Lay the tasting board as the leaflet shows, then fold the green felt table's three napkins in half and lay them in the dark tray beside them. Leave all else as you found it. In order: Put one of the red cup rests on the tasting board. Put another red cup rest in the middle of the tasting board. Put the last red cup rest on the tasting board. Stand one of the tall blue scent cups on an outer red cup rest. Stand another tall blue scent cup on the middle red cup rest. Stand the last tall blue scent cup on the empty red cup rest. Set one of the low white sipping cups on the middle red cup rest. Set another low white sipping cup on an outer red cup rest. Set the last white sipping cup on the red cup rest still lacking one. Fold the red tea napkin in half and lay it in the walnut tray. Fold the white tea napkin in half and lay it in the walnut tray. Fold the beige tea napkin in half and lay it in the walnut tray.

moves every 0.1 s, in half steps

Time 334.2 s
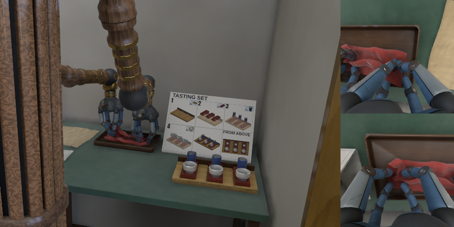C517 R478651631500600500442500582048t500466678i534500678m499534678r466500678e472571526 L435648638507598484418497443000t500508679i510501683m499488680r490499681e382555558

Rt500494501i508500502m501509502r492500501
Ri501500500
Rm500499500
R499500498
hold
R499500498
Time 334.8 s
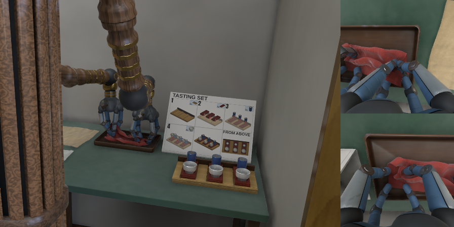C517 R478651631500600500442500582057t500462679i538500679m500538679r462500679e472571526 L435648637507598484418497443000t500508679i510501683m499488680r490499681e382555558

R499502498
hold
R497500500
R497502500
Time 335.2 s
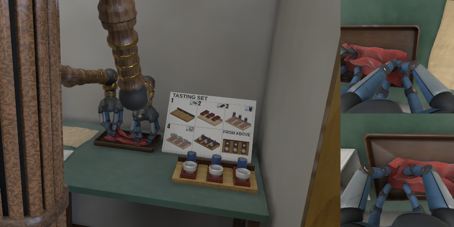C517 R478651631500600500442500582057t500462679i538500678m500538679r462500679e472571527 L435648637507598484418497443000t500508679i510501683m499488680r490499681e382555558

hold
R497500497t500500499i500501501
Rr500501500
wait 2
R499502498
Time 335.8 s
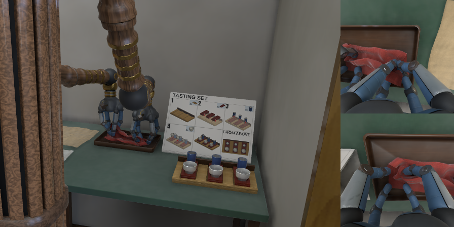C517 R478651631500600500442500582056t500462678i537500679m500538679r462500679e472571527 L435648637508598484418497443000t500508679i510501683m499488680r490499681e382555558

hold
R499500498
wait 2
Ri501501500 Li452499464r543501465
Lt500478483i458499469m501537472r536501472
Lt500500496i483499485m501513488r513501486
Lt500517499i513499496m501485499r486501496
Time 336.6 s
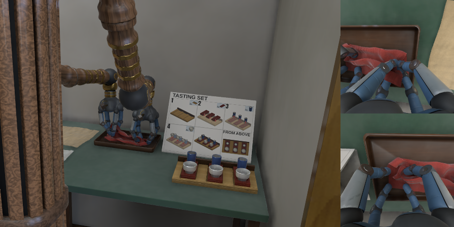C517 R478651631500600500442500582056t500462678i538500679m500538679r463500679e472571527 L435648637508598484418497443002t500510677i511502682m499489678r490500679e382555558

Lt500519501i522498497m501477501r480500499
Lt500517501i526498498m500476501r477500501
Lt500511501i516500500m500487501r486500502
Ri501500501 Li505500500m500497500
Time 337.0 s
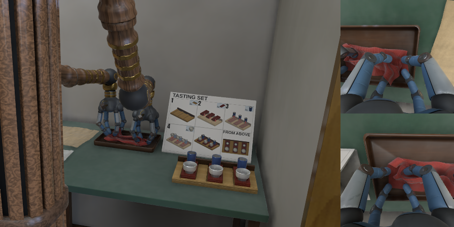C517 R478651631500600500442500582056t500462678i538500679m500538679r463500679e472571527 L435648637507598484418497443045t500530678i533500679m500467678r469500679e382555558

Rr499499501 Lt500503501
Lm500502500
hold
Rr499500500
hold
hold
hold
Ri502501501
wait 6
R497498497 L498498501t500503500i503500500m500496500r496500500
R497496497 L498500504503500500500t500508500i508500500m500492500r492500500
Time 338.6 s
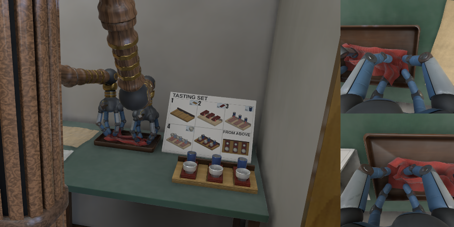C517 R478651631500600500442500582056t500462678i538500679m500538679r462500679e472571527 L435648638507598484418497443046t500533679i533500679m500468679r467500679e382555559

R499492498 L498500510507500502500i507500500
R499486498i501500500 L497500512510500502500
R497482497r501500500 L498496517511500501500
R497482497i499500499 L497496518513500500500
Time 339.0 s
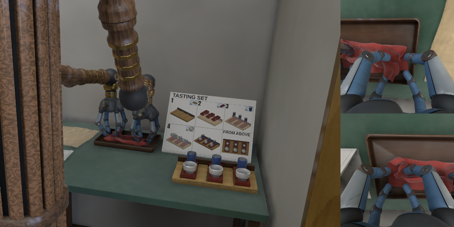C517 R478649631500600500442500582056t500462678i539501680m500538679r462500679e472571526 L435648641506599490418499443060t500540679i539500679m500461679r461500679e382555558

R497482500 L498496520512498498500
R497482500i499499500 L499496521512498498500
R500480500 L499492524513500497500
R500480500502502499500 L499492521513500497500
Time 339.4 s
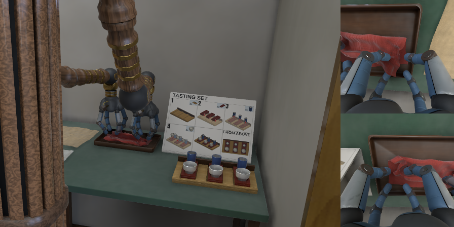C517 R478645631500600500442500582056t500462678i538500679m500538679r463500679e472571526 L435648647507600499418505443060t500540679i539500679m500460679r460500679e381556557

R500480503503502500500 L499492518512498498500
R498482501503500500500 L499490518512498498500
R501482502 L498484514509500498500
R500482500502500499500 L498478510506500498500
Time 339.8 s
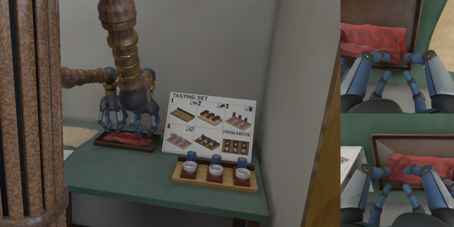C517 R478642632500600502443499582056t500462678i538500679m500538679r463500679e472571526 L436646651508599506418510443060t500540679i539500679m500460679r460500679e380558556

R501482502 L498474507504500499500e506498498
R500482503502500499500 L497474503504500499500
R500480503503500500500 L498474501
R501480502503500500500 L497474500503498500500
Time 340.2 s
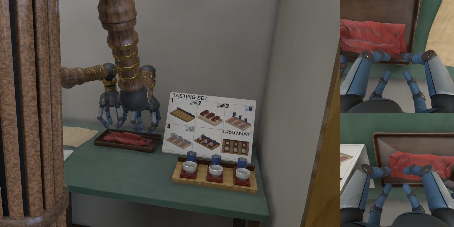C517 R479638633501600503443498582056t500462678i538500679m500538679r463500679e473572526 L436640653509599509419513443060t500540679i539500679m500460679r460500679e380559554

R501482502 L497474500
R500482503502500499500 L497476500502500499500
R498484501 L497478503503500497500
R500486500502500499500 L497480503
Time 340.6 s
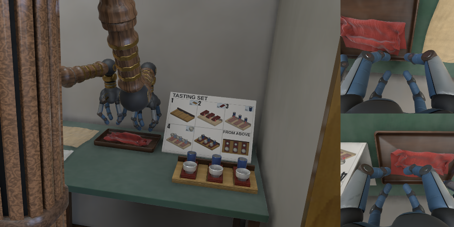C517 R479635633501600504443497582056t500462678i538500679m500538679r463500679e473571526 L436635653510599511419514443060t500540679i539500679m500460679r460500679e380560553

R500490500 L497484500
R500492500 L499488498501500502500
hold
L499496498
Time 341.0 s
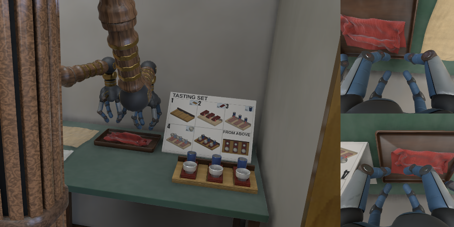C517 R480633634501600505443497582056t500462678i538500679m500538679r463500679e473571526 L436633653509599512419514443060t500540679i539500679m500460679r460500679e380560553

hold
hold
R496498498502500499500t500502501i496500500m500497500r503500500
R496500495503500497500t500504501i494500500m500495500r505500500
R497504493505500493500t500504500m500495500r505500500
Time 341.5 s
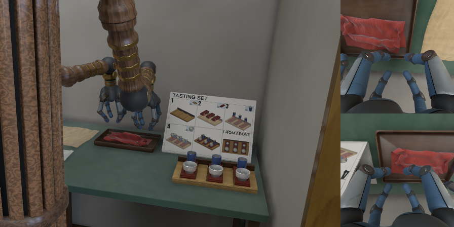C517 R479633634502600506443496582052t500464679i535500679m500536679r465500679e473572525 L436633654509599512419514443060t500540679i539500679m500460679r460500679e380560553

R497506493505500491500t500506500i494500500m500495500r505500500
R495508491504500489500t500506500i494500500m500495500r505500500
R495510491506500488500t500505500i494500500m500495500r505500500
R495512491506500488500t500506500i494500500m500494500r505500500
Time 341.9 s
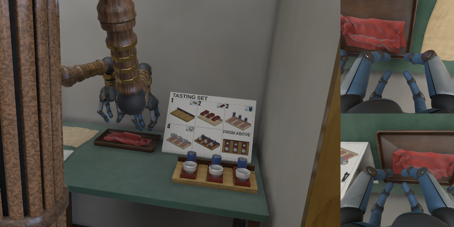C517 R479636632510599510443498582040t500471679i528500679m500530679r471500679e471574521 L436633654509599512419514443060t500540679i539500679m500460679r460500679e380560553

R495510491507500489500t500505500i494500500m500494500r506500500
R495508491508500488500t500505500i493500500m500494500r506500500
R495510491507500487500t500506500i493500500m500494500r506500500
R497508493506500488500t500505500i493500499m500494500r506500500
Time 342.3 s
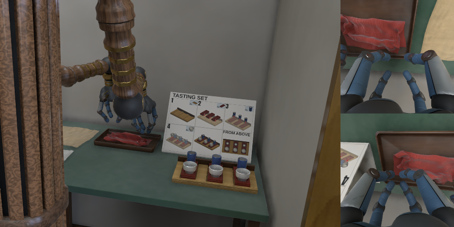C517 R479638631518597515442499582026t500478679i521500680m500523679r477500679e469577516 L436633654509599512419514443060t500540679i539500679m500460679r460500679e380560553

R497510493506500488500t500506500i493500499m500494500r506500500
R497512493505500491500t500506499i493500499m500494499r506500499
R495512494505500493500t500506499m500494499r506500499
R496514495t500505500i494500500m500494500r506500500
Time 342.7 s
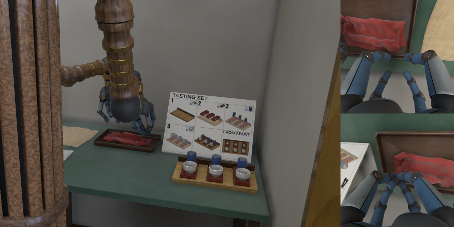C517 R479641630525595518442499582012t500485678i513500679m500516679r484500679e467578513 L436633654509599512419514443060t500540679i539500679m500460679r460500679e380560553

R496518495t500504500i495500500m500495500r505500500
R499516498t500505500i494500500m500495500r505500500
R499512498t500506500i494500499m500493499r506500499
R499508498t500506499m500493499r507500499
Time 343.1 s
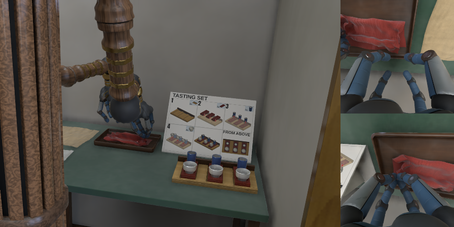C517 R479644630525595518442499582005t500488680i511500681m500513681r488500680e467578512 L436633654509599512419514443060t500540679i539500679m500460679r460500679e380560553

R499506498t500505497i492500496m500494497r506500497
R499502498t500511494i481500494m500485492r515500492
Rt500521488i466500483m500471481r529500481
Rt500530480i453500468m500459468r540500468
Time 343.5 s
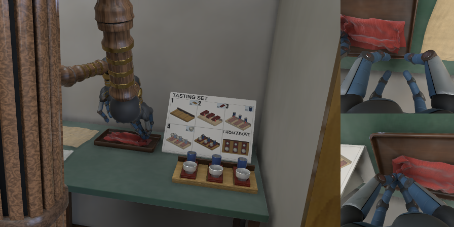C517 R479646630525595518442499582002t500490680i508501683m499511680r490500680e467578512 L436633654509599512419514443060t500540679i539500679m500460679r460500679e380560553

Rt500531478i451499463m501458466r542500466
Ri453499464
Ri453499464m502458466
Ri453499464
R497500497i454499464
hold
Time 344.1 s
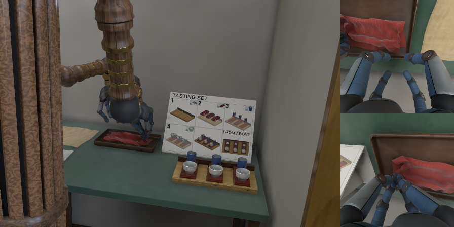C517 R479646630525595518442499582001t500491680i506501682m498511680r491500680e467578512 L436633654509599512419514443060t500540679i539500679m500460679r460500679e380560553

R497502497i453499464
R499504498
R497508497
R497508497
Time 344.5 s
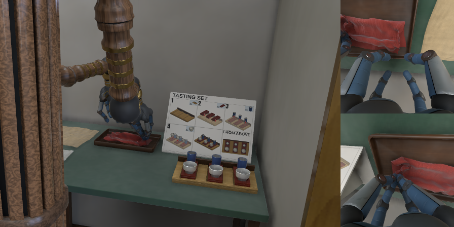C517 R479647629525595518442499582001t500491680i507501682m498511680r491500680e467578512 L436633654509599512419514443060t500540679i539500679m500460679r460500679e380560553

R497508497
R497508497499502498500
R497506497
R497504497500500500500
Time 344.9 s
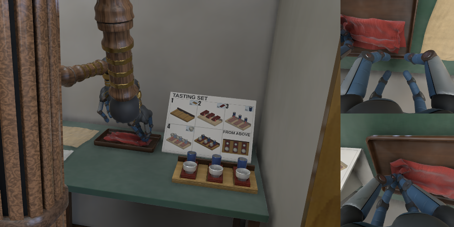C517 R478649629526595517443500582001t500491680i507501682m498511680r491500680e466578512 L436633654509599512419514443060t500540679i539500679m500460679r460500679e380560553

R497504497
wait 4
R499500498
hold
R500502497
hold
hold
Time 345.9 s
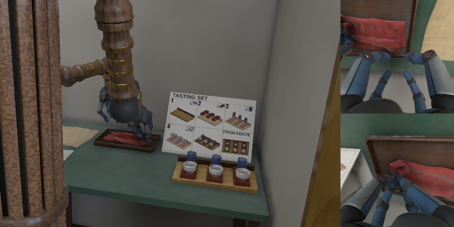C517 R478650629525595518443500582001t500491680i507501682m498511680r491500680e466578512 L436633654509599512419514443060t500540679i539500679m500460679r460500679e380560553

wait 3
R501502502
R507502505
R509500508
R509500508
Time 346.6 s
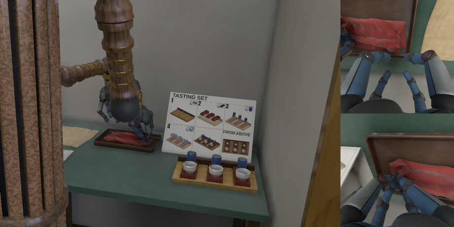C517 R480650630525595518443500582001t500491680i507501682m498511680r491500680e467578513 L436633654509599512419514443060t500540679i539500679m500460679r460500679e380560553

R508502509
R508502509
R508500507
R507500505
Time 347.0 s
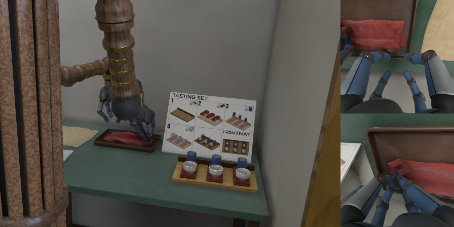C517 R481650632525595517443500582001t500491680i507501682m498511680r491500680e468577515 L436633654509599512419514443060t500540679i539500679m500460679r460500679e380560553

hold
hold
hold
R499496498498500501500t500527480i456499467m502461469r538500469
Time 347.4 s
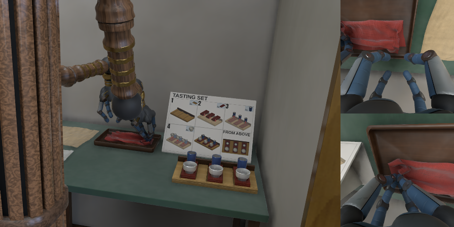C517 R482650633525595517443500582001t500491680i507501682m498511680r491500680e468577516 L436633654509599512419514443060t500540679i539500679m500460679r460500679e380560553

R499494498t500508492i478499485m502480484r519500484
R499490498498500504500t500489498i509499495m501508496r490500497
R499486498496500508500t500478501i525499497m501524502r475500502
R500480500495500509500t500483501i525500500m501522501r477501501
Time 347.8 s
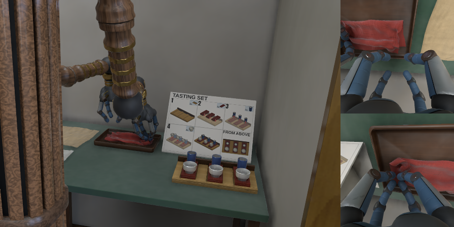C517 R482648633521597515443500582029t500475679i519500678m499523679r477500679e469576517 L436633654509599512419514443060t500540679i539500679m500460679r460500679e380560553

R497478500493500511500t500486501i521500501
R496478498493500511500
R495482497492500512500
R491486495493500513500
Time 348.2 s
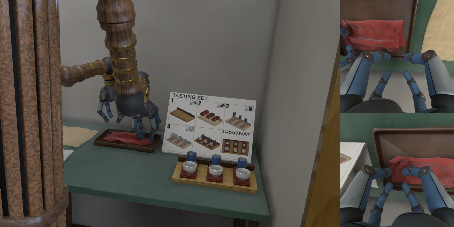C517 R481645632513599509443500582047t500466679i534500679m500533679r467500678e470574520 L436633654509599512419514443060t500540679i539500679m500460679r460500679e380560553

R491488495494500515500
R488490494495498517500
R487490493495498517500
R485490491494500515500
